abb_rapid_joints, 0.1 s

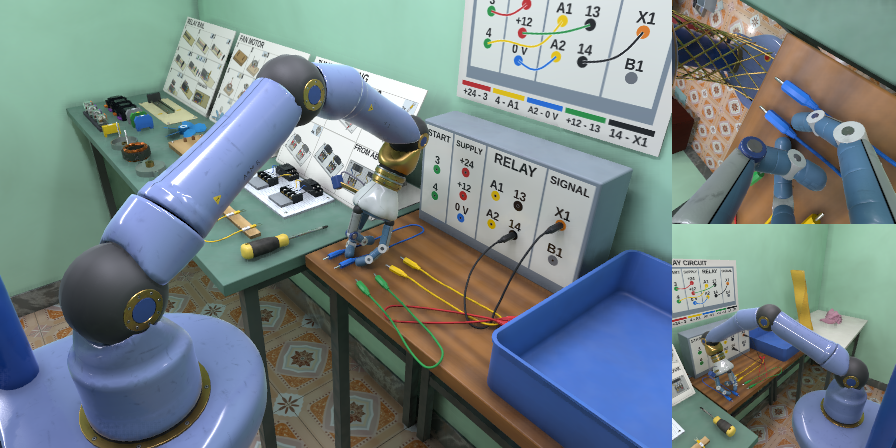R joints -14 57 -4 67 11 87 10, 511 128 18, -51 4 -86, 85 -5 -52, 27, tips 0 28 102, 16 8 146, -16 8 146. Torso joints 467. Base. Camera -34 -523 582, 53 68 -50, 78 -62 -2
MoveAbsJ [-13.8,56.9,-4.3,66.6,11.3,87.0,10.4], vmax, fine, tool0;
g_MoveTo 26.7;
Set_thumb [0.0,28.2,102.4];
Set_index [16.4,8.0,145.8];
Set_middle [-15.8,7.8,145.7];
Set_torso [467.4];
Set_base [0.0,0.0,0.0];

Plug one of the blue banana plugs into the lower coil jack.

MoveAbsJ [-13.8,57.1,-4.3,66.7,11.3,86.9,10.4], vmax, fine, tool0;
g_MoveTo 22.1;
Set_thumb [0.0,28.1,102.4];
Set_index [7.4,6.0,145.8];
Set_middle [-6.8,5.8,145.7];
